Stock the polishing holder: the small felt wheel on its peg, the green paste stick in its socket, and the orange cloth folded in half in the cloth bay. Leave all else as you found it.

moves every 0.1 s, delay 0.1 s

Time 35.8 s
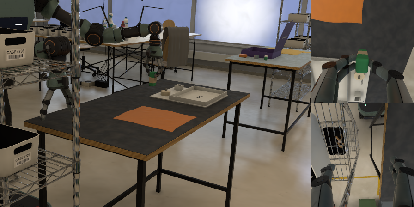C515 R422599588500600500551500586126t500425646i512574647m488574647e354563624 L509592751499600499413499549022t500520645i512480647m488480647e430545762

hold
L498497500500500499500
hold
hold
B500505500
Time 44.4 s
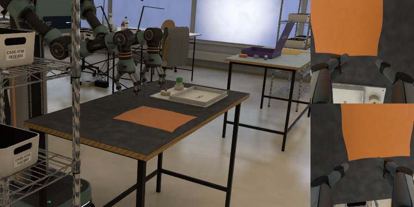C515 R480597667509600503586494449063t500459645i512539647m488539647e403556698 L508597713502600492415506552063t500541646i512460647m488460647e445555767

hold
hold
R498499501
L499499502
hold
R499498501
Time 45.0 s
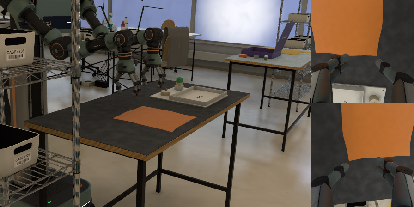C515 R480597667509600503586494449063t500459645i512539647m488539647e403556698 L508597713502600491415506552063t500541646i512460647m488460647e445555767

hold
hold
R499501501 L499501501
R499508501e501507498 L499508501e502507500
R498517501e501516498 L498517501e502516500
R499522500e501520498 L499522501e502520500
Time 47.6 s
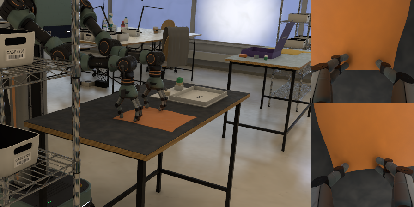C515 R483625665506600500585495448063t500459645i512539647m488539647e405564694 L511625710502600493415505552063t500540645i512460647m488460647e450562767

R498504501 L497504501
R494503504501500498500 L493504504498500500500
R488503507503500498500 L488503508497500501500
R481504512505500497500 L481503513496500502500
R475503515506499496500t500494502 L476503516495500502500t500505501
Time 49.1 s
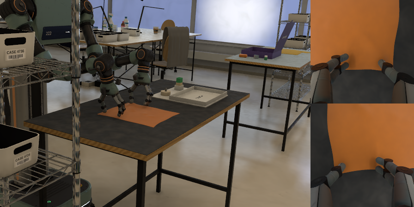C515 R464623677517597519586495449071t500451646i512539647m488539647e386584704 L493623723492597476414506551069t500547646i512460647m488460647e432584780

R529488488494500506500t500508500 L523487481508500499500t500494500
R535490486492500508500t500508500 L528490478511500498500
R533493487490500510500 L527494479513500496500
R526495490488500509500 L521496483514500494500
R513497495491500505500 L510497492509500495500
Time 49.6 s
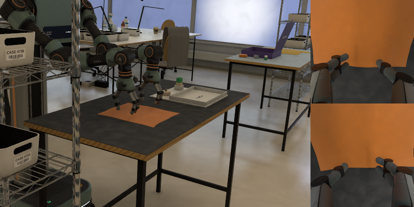C515 R480617670502600505586501448064t500458646i512539647m488539647e403568697 L507617713497600495414499552064t500542646i512460647m488460647e446568768

L501497498
hold
R498499501500500500500
R499500501
hold
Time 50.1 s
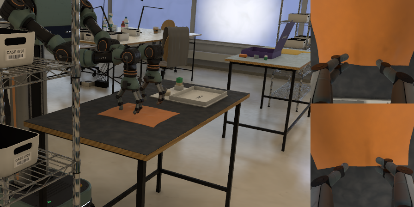C515 R482617669499600500586500448064t500458646i512539647m488539647e408562697 L508616711500600501414500552064t500542646i512460647m488460647e448561764

hold
hold
R497509502 L497509503
R496518502 L495518504500499499500
R497518501 L496518503
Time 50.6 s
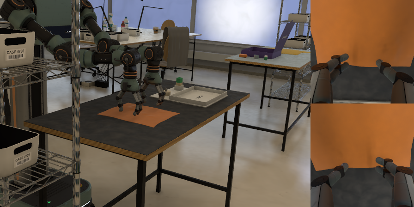C515 R482620669499600500586501448064t500458646i512539647m488539647e408562697 L508620712500600501414500551064t500542646i512460647m488460647e448562764

R498512500500499499500 L498512500500500500500
R498508500 L499509500
R498505501500500500500 L499505501
R498503501m500501500 L499502501
Rt500501499
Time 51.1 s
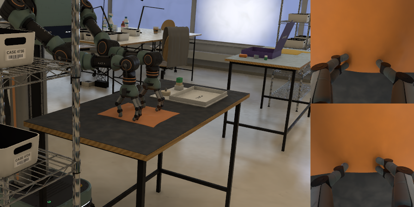C515 R482625669500600500586500449064t500458646i512539647m488539647e407563697 L507625712501600501414500551064t500541646i512460647m488460647e448563765

Ri500501500
Lt500500499
R499502501t500504500i500496500m500496500 Lt500496499i500504500m500504500
R499501501t500505500i500495500m500495500 L499501501t500495500i500505500m500505500
R498500501 Lt500495500
Rt500505500i500495500m500495500 L498500502t500495500i500505500m500505500
R497500502t500505500i500495500m500495500 Lt500495500i500505500m500505500
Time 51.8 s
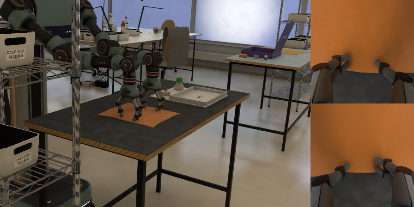C515 R482625669500600499586499449058t500463645i512537647m488537646e407563697 L508625711501600500414501551058t500537646i512463647m488463647e448563765

Rt500505500i500495500 Lt500495500i500505500m500505500
Rt500505500i500495500m500495500 Lt500495500i500505500m500505500
Rt500505500i500495500m500495500 Lt500495500i500505500m500505500
Rt500505500i500495500m500495500 Lt500495500i500505500m500505500
Rt500505500i500495500m500495500 Lt500495500i500505500m500505500
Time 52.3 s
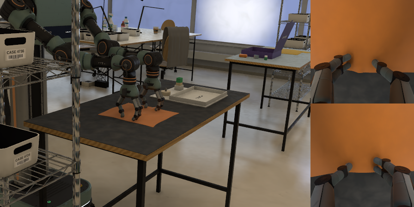C515 R482625669500600499586500449048t500469646i512534647m488534647e407563697 L508625712501600500414501551048t500531646i512466647m488465647e448563765

Rt500505500i500495500m500495500 Lt500495500i500505500m500506500
Rt500505500i500494500m500495500 Lt500495500i500506500
Rt500505500m500495500 Lt500495500m500506500
Rt500505500i500494500m500495500 Lt500495500i500506500m500506500
Rt500505500i500494499m500495500 L497500501t500495500i500506500m500506500
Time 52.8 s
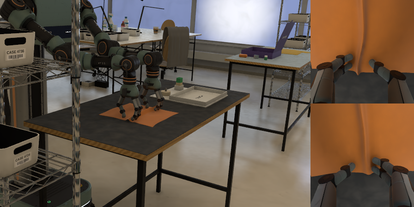C515 R482625669500600499586499449037t500476646i512531647m488529647e407563697 L508625712501600500414501551037t500524646i512471647m488469647e448563765

Rt500505500i500493499m500495500 Lt500495500i500506500m500506500
R497500501t500505500m500495500 Lt500495500i500506499m500507499
Rt500505500i500494500m500494500 L497500502t500495500i500507499m500507499
Rt500505500i500495500 Lt500495500i500507499m500507499
Rt500505500i500495500m500494500 Lt500495500m500506500
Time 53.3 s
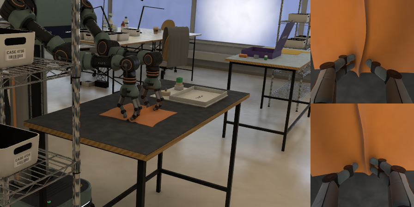C515 R482625669500600500586500449026t500482646i512525646m488526647e407563697 L508625712501600500414501551025t500517646i512476647m488474647e448563765

Rt500505500i500495500m500494499 Lt500494500i500505500m500505500
Rt500505500i500495500m500493499 Lt500494500i500505500m500505500
R498500501t500505500i500495500m500493499 Lt500494499i500505500m500506499
Rt500505500i500495500 Lt500499499i500505500m500506500
Rt500505500i500495500m500494500 Li500505500m500505500
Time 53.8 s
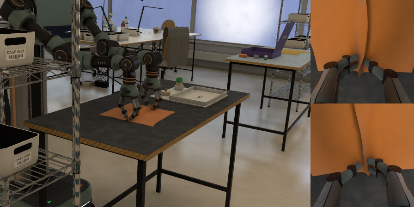C515 R482625669500600500586500449011t500490646i512518647m488520647e407563697 L507625712500600501414500551011t500512646i512484647m488483647e448563765

Rt500505500i500495500m500495500 Li500505500m500505500
Rt500505500i500495500m500494500 Li500505500m500505500
Rt500505500i500495500m500493500 Li500505500m500505500
Ri500495500m500493499 Li500506500m500505500
Ri500494499m500498499 Li500506499m500506499
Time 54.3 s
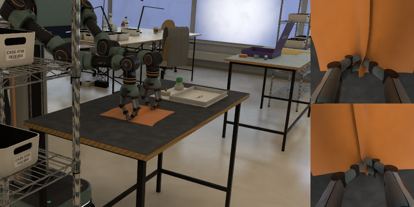C515 R482625669500600500586500449001t500496646i512512647m488517647e407563697 L508625712500600501414500551006t500512645i512489647m488488647e448563765

Ri500493499 Li500507499m500506499
Ri500492499 L498500501i500507499m500506500
Rt500505498i500495498m500495499 Lm500505500
Rt500512494i500490496m500490497 Li500506499m500506500
Rt500519489i500484492m500484494 Lt500496499i500504498m500504498
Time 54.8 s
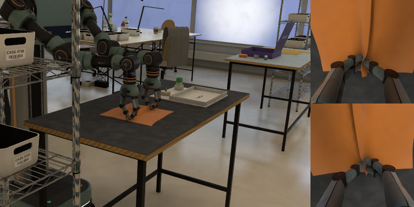C515 R482625669500600500586500449000t500496647i512511648m488516647e407563697 L508625712501600500414500551001t500512646i512495647m488494647e448563765

Rt500521487i500482491m500483493 Lt500488495i500509495m500510495
Lt500481491i500514493m500515492
Lt500480490i500515492m500516491
Lt500482491m500515492
hold
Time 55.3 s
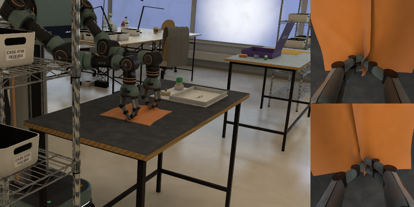C515 R482625669500600500586500449000t500498646i512512647m488513647e407563697 L507625712501600501414500551000t500510645i512496647m488497646e448563765

hold
R499495501500500499500 L499496502500500499500
R498489501500500498500 L499490502499500499500
R499479500500500496500 L499480501496500498500
R499472500501500494500 L500471501494500498500
R500465499501500490500 L501464501491501496500
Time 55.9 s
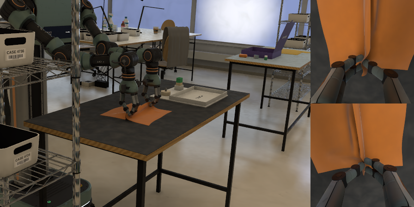C515 R482621669503600500586498449000t500498646i512512647m488513647e405565698 L507621712502600498414503551000t500509645i512496647m488497646e446565766

R501464498500500489500 L503464500490501495500
R500476499500499492500 L502475500494500496500
R500491500 L501490501498500498500
hold
hold
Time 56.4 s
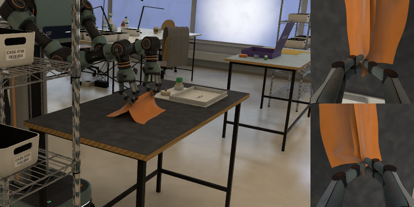C515 R483607669517599501585486449000t500498646i512512647m488513647e402570700 L509607711508599486415514551000t500509645i512496647m488497646e443569767

hold
hold
hold
hold
R505482497499500494500 L506482497495501497500
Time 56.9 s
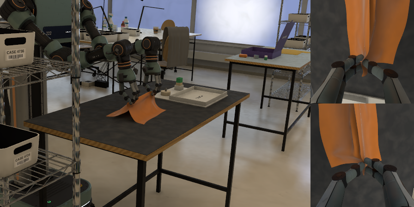C515 R483607668517599501585486449000t500498646i512512647m488513647e402569700 L509607711508599486415514551000t500509645i512496647m488497646e443569767

R512465492499500487500 L513464493489501493500
R518458489498499484500 L519457490487502490500
R522462486496498484500 L523461487488502488500
R528468483493499484500 L529467483489501486500
R534474480491500484500 L534473480490500485500
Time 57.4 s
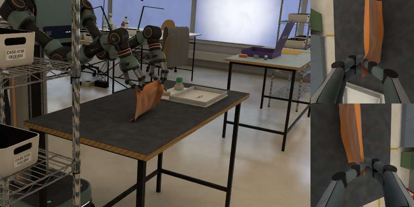C515 R492590663540592497580464452000t500498646i512512647m488513647e403568697 L519590705522592467420537548000t500509645i512496647m488497646e446568768

R536482479491500484500 L538482479491500484500
R535491479491500483500 L540490478490500484500
R536498478490500483500 L539497477490500483500
R535503479491500484500 L535501480491500484500
R521503487494500490500 L521502489494500490500
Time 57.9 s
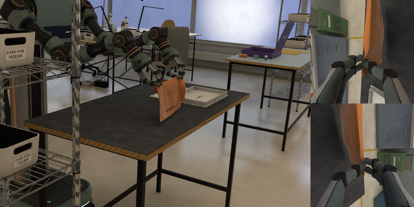C515 R513584650564574482565434461000t500499645i512512647m488512646e406563694 L540583692547574452435566539000t500509645i512496647m488497646e451562767

R505501496t500519489
L499500501
hold
hold
hold
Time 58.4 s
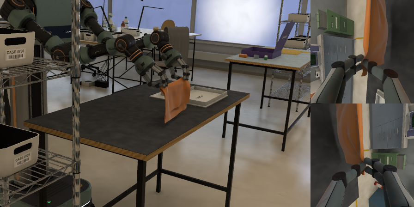C515 R517584648569570480561429464000t500499645i512512647m488512646e406563692 L544583690551570449439571536000t500509645i512496647m488497646e452561767

hold
B500504500
B500512500
B500522500
L501499505 B500531500
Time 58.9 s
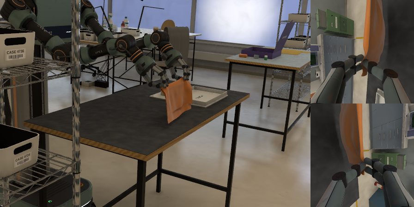C515 R518585650569570480561430463000t500499645i512512647m488512646e407563694 L545583692551570450439571537000t500509645i512496647m488497646e453561769

B500539500
B500546500
B500552500
B500557500
B500562501
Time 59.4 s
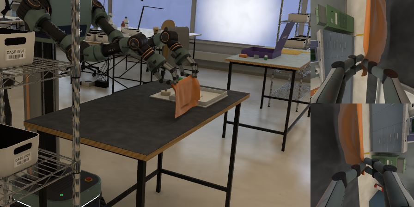C515 R529585668569570480561430463000t500499645i512512647m488512646e418562713 L556584710551570450439571536000t500509645i512496647m488497646e465561788

B500565501
B500569500
B500570500
B500570500
B500569500
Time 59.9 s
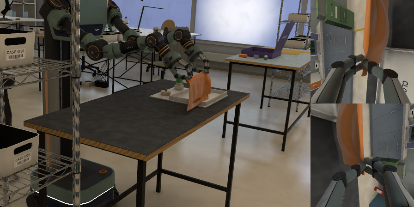C515 R550585703569570480561430464000t500499645i512512647m488512646e437563743 L577584745551570450439571536000t500509645i512496647m488497646e483561819

B500568500
B500564501
B500560501
B500553500
B500547500
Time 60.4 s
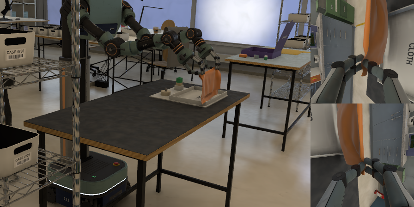C515 R568585733569570480561430464000t500499645i512512647m488512646e455563774 L595584775551570449439571536000t500509645i512496647m488497646e502561850

B500542500
B500534500
B500526500
B500516500
B500508500
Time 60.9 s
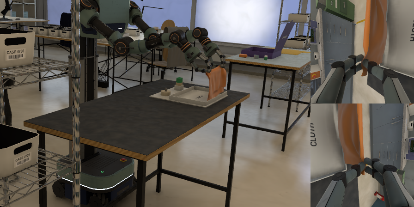C515 R578585750568570479561430464000t500499645i512512647m488512646e466563792 L605584792551570449439571536000t500509645i512496647m488497646e513561868

hold
hold
hold
hold
hold
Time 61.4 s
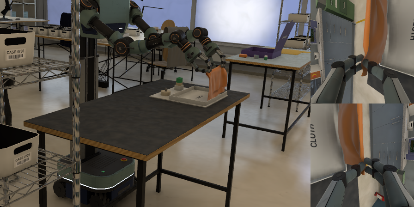C515 R578585749569570480561430463000t500499645i512512647m488512646e467563794 L605583792551570450439571536000t500509645i512496647m488497646e514561869

hold
hold
R506503490497500495500 L506502491497500495500
R513508482494501490500 L514506483494500490500
R516514482493501489500 L517512484494501489500
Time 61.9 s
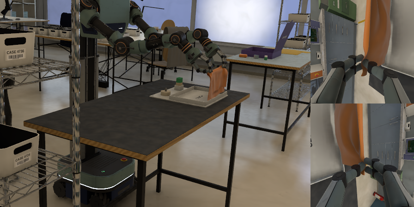C515 R580586747572566478558426466000t500499645i512512647m488512646e467562793 L607584789554566448442574534000t500509645i512496647m488497646e514561869

R514517488494500491500 L515516490495500491500
R507519495 L508519497
R498520501500500500500 L498519502500500500500
R487518507503500505500 L488517508503501505500
R478514512506500510500 L479515512505500510500
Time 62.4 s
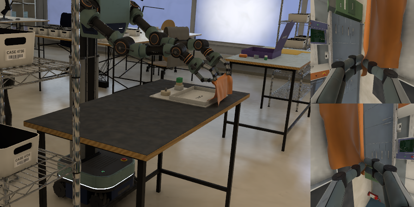C515 R585596744577559474551420469000t500499645i512512647m488512646e467562791 L612594786559559445448580531000t500509645i512496647m488497646e515559869

R472511516507500512500 L473513516507500513500
R469511517508500513500 L470512518508500513500
R468514518508500514500 L469513518508500513500
R469516518507500513500 L469516518508500513500
R469520517507500513500 L470520518507500513500
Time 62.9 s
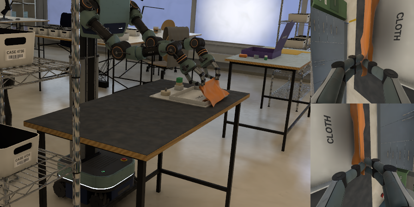C515 R569604753561578484568439459000t500499645i512512647m488512646e462569795 L597603795543578454432561540000t500509644i512496647m488497646e510566871

R471522516507500512500 L472523517507500512500
R473523515507500512500 L474525516507500511500
R475523514506500511500 L476524515506500511500
R477520513505500510500 L478521513506500510500
R479518512505500509500 L480517512505500508500
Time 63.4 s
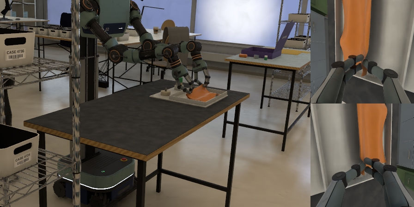C515 R556615760545589493577457454000t500499645i512512647m488512646e458574799 L584615802527589463422543546000t500509644i512496647m488497646e505572873

R484513509504500507500 L484513509504500506500
R489508506503500505500 L489508507503500505500
R493504504 L493504504
hold
hold
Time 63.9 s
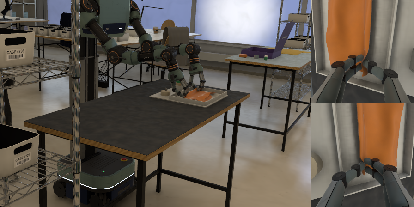C515 R549622765535594499582469451000t500499645i512512647m488512646e457576800 L576622807517594469418531548000t500509644i512496647m488497646e503574873

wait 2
Rt500515491i500485493m500488495 Lt500486493i500512494m500510494
Rt500499497i500496497m500498498 Lt500498498i500499498m500498498
Rt500483500i500507499m500507500 Lt500510500i500486499m500485500
Rt500479500i500511499m500510500 Lt500514501i500483500m500482501
Rt500479501i500513500m500511501 Lt500515502i500482501m500482502
Rt500488501i500507501m500506501 Lt500508501i500490501m500490501
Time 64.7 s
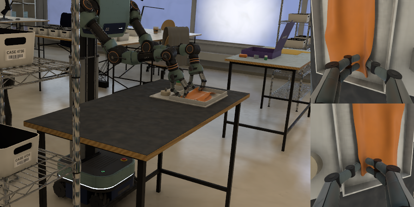C515 R549622765535594499582469451016t500485644i512517646m488518646e457576800 L577622807518594469418531548017t500518645i512484646m488484646e503574873

Rt500491501 Li500496500m500496500
Rt500493501
R496499503t500492501 L497498502500500501500t500502501i500501500
R493496504501500501500 L494495504501500502500
R490492506501500502500t500493502 L492489505t500502501
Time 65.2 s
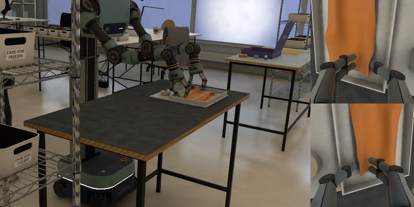C515 R549621765535594499582469451028t500477645i512522647m488522647e457576800 L576621807516594470418530549028t500523645i512478646m488477647e503574873

R489486507501500503500 L491483504501500501500t500501500m500501500
R490477505502500502500 L493476505501501502500t500499500
R491469501502500502500 L496468507501500502500
R489462495502500501500t500502500 L500462512500500503500
R486459489503499501500t500505499 L502460518499501504500
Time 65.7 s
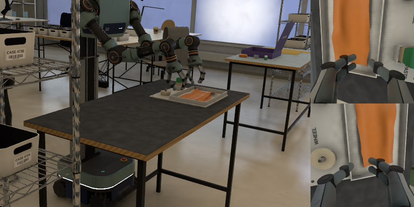C515 R544612766532595502583473450033t500472646i512522647m488522647e457576800 L573611810514595471417527549028t500523646i512478647m488478647e502574873

R481459482503499500500 L506460526499501503500
R478463477 L509463531
R477472478 L509472531
R480481481 L506481527
R486489487 L504489519
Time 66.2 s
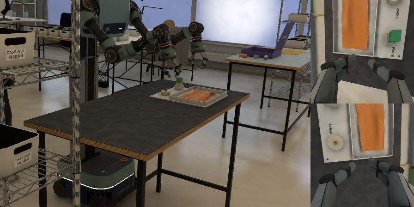C515 R535593757532595505583475450029t500476645i512522647m488522647e455574790 L577592823510595470417525550027t500523646i512478647m488478647e511572879

hold
hold
hold
hold
hold
hold
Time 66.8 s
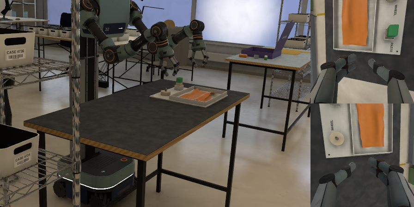C515 R531590754531595505583475450029t500476645i512522647m488522647e453574786 L578590827510595470417524550027t500523646i512478647m488478647e513572882

hold
L499499500
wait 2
R501500501t500501500i500498500m500498500 L499500499t500498500i500501500m500501500
R512506503t500505500i500494500m500494500 L503507490499500499500t500494500i500505500m500505500
R525514505499500499500 L507514478499500498500
R536520507498500497500t500505500i500494500m500494500 L510521469499500497500t500495500i500505500m500505500
R543523507497500497500i500499500m500499500 L512524464499500496500t500498500i500501500m500501500
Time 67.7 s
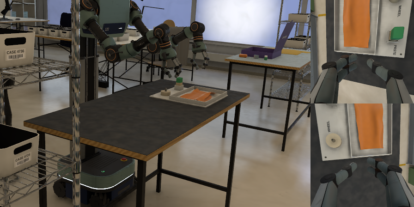C515 R535592754531595505583475450023t500479645i512519647m488519647e456572788 L579592824511595469417525550022t500520646i512480647m488480647e512571879

R544525508498500497500t500505498i500495498m500495498 L512526464499500496500t500494498i500504499m500505499
R541525508498500496500t500503500i500499500m500499500 L511526466498500496500t500499500i500502500m500502500
R530525506498500497500t500505498i500495498m500495498 L508525474t500495498i500504499m500504499
R520524505498500498500t500509497i500492498m500492498 L505524482499500497500t500502500i500501500m500500501
R510522503t500499501i500501500m500501500 L503522492
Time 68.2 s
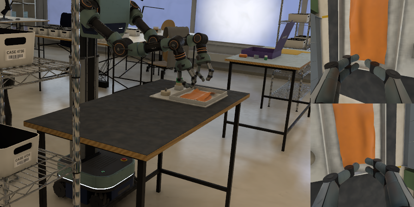C515 R559607758536593502582470451012t500485645i512514646m488514646e466563791 L586607804516593468419531549011t500514645i512485646m488486646e513563871

R503521502i500503501m500503501 L500522498t500503501m500499500
R499521501 L499521501t500501501
R498519500 L498520501
R498515500 L499515501
R498510501 L499510501
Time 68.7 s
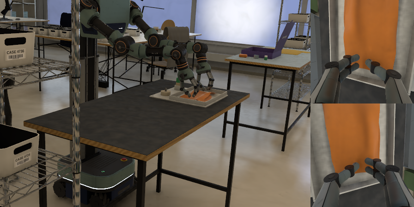C515 R562620758537593501582468452012t500485646i512514646m488514646e467561790 L587620802517593467419532549013t500516645i512486646m488486646e514562871

R498505501 L498505502
R496503502 L497503503
R495502503501500501500 L496502503501500501500t500503501
R492502504t500497501 L493502505501500502500
R489502506501500502500t500496501 L491501506501500502500t500505501
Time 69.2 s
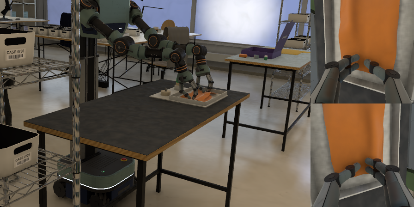C515 R561622759537593501581468451010t500487644i512514646m488514646e467562791 L586622802517593467419532549010t500513644i512486646m488485646e514562871

R487501507501500503500t500494502 L489501507501500503500t500505502
R488501507 L489501506501500502500t500506502
R490501506501500502500t500493502 L491501506502500502500t500506502
R493502505t500494502 L493501504
R495500503501500501500t500493503 L495500502t500506502
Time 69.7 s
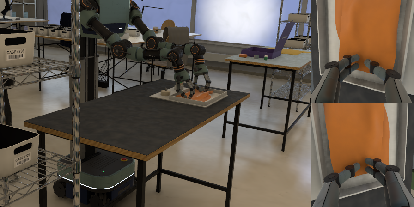C515 R557622761534594502582471451010t500487644i512514646m488514646e464567793 L583622804515594468418529549011t500514644i512486646m488485646e511566872

R496492502 L496492502500500501500
R497482502 L497481502t500505502
R499470502t500498501 L498469501t500501501
R498464501t500503499 L498464501t500497499
R491467499 L495468505
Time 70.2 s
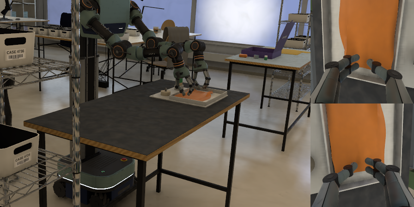C515 R555615762533594503583473451017t500480647i512514646m488514646e463567794 L581615805513594469418528550017t500520647i512486646m488485646e510567872

R484472497501500501500t500504498 L492473511500500501500t500497499
R477477495502500501500t500502499 L491476517500500502500
R474478492502500501500 L492477522500500502500
R472476487 L496476527500501502500
R473473482501500501500 L502474531
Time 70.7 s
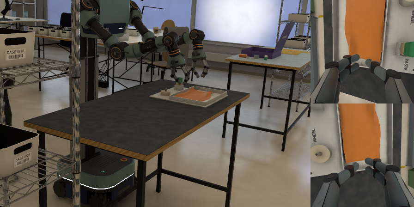C515 R548602760533594505583474450013t500484645i512514646m488514646e460570792 L578602811512594469417527549013t500516646i512486646m488485646e509570874

R475475480 L505475531501500501500
R480479482501500501500 L505479527
R488488490 L503487516
R495495497 L501495506
L499499501500500501500
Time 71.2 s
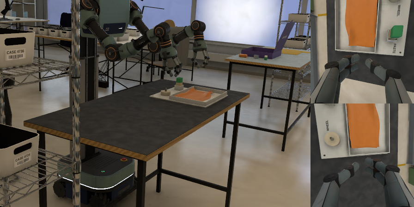C515 R535590751531595506583476450013t500484645i512514646m488514646e456571784 L580590826510595470417525550013t500516646i512486646m488485646e514571881

hold
hold
R494497498t500496500i500505500m500505500 L499498507t500505500i500495500m500495500
R489496495t500487500i500513500m500513500 L499497513t500513500i500487500m500487500
R484496492t500485500i500515500m500515500 L499496518t500515500i500484501m500485501
